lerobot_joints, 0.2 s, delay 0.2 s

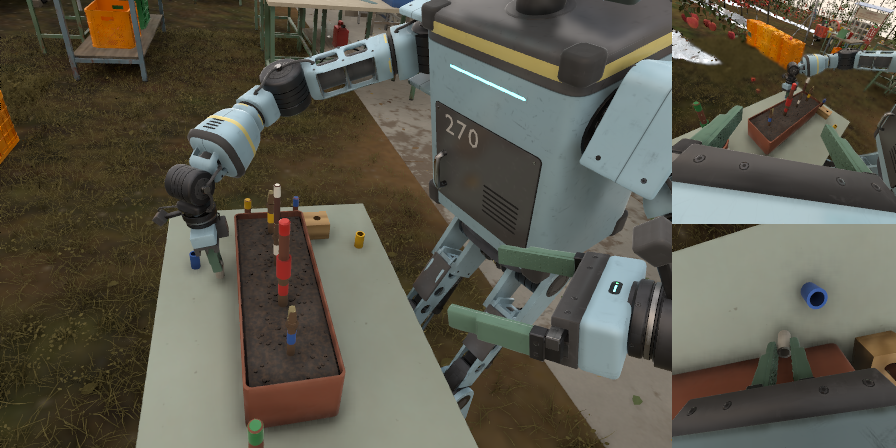R joints 87 27 -96 58 -91 74 47, 544 -240 49, -16 4 -99, -28 -96 0, 18. L joints 23 51 24 121 -66 79 -37, 397 305 419, 36 -87 -35, -92 -38 1, 110. Torso joints 472. Base. Camera 701 493 706, -43 -69 -59, -88 47 9
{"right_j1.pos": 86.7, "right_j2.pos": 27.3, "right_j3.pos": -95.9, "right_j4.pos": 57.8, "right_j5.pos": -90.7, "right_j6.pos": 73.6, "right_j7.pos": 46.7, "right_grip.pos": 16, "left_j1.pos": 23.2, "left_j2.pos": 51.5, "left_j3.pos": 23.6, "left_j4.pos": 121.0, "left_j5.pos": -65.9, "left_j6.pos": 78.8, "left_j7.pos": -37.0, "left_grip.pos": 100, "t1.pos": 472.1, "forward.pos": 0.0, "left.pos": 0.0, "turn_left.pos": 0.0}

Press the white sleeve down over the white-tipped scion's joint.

{"right_j1.pos": 93.2, "right_j2.pos": 32.4, "right_j3.pos": -94.4, "right_j4.pos": 69.1, "right_j5.pos": -89.5, "right_j6.pos": 80.2, "right_j7.pos": 52.5, "right_grip.pos": 8, "left_j1.pos": 23.2, "left_j2.pos": 51.5, "left_j3.pos": 23.6, "left_j4.pos": 121.0, "left_j5.pos": -65.9, "left_j6.pos": 78.8, "left_j7.pos": -37.0, "left_grip.pos": 100, "t1.pos": 472.2, "forward.pos": 0.1, "left.pos": 0.0, "turn_left.pos": 0.0}
